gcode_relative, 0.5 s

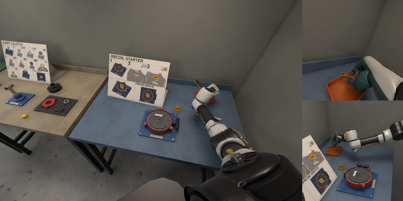R 475 -704 69, 42 -31 -85, 0 -94 34, 0, tips 16 36 125, 16 57 125, 7 44 66, -10 41 59, -21 41 53. Base. Camera 62 -44 690, 61 -33 -72, -47 -88 0

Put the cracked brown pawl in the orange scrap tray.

G91 G1 X-3.3 Y0.5 Z-11.2 A0.0 B0.0 C0.0 S0.3
